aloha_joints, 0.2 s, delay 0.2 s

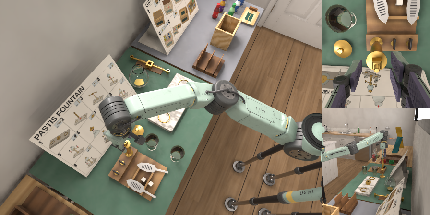R joints 5 107 -80 48 -84 108 -125, 834 221 198, 0 0 -100, 16 99 0, 42. Torso joints 617. Base. Camera 665 407 961, 11 -42 -90, -94 -34 4
[0.093, 1.868, -1.400, 0.844, -1.458, 1.891, -2.188, 0.35, 0.617, 0.000, 0.000, 0.000]

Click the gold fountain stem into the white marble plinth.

[0.108, 1.849, -1.402, 0.878, -1.459, 1.872, -2.172, 0.35, 0.617, 0.000, 0.000, 0.000]
